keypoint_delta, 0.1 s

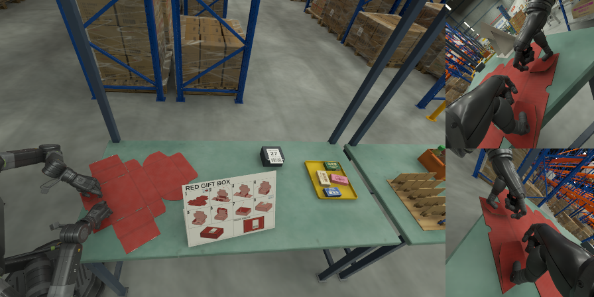R -469 1002 490, 2 97 24, 9 -24 97, 30, tips 15 16 107, 16 78 107, 6 43 74, -9 40 66, -21 39 59. L -544 1000 588, 24 97 -4, -95 24 18, 29, tips 16 -17 107, 16 -78 108, 6 -43 75, -10 -40 66, -21 -39 60. Base. Camera 1014, 7 71 70, 100 -9 0

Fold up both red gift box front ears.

R501472501500502493499501502t500500500i500500500m500500499r500500500l500500500 L503476501492500501500500498t500501500i500501500m500500500r500500500l500500500 B500500500
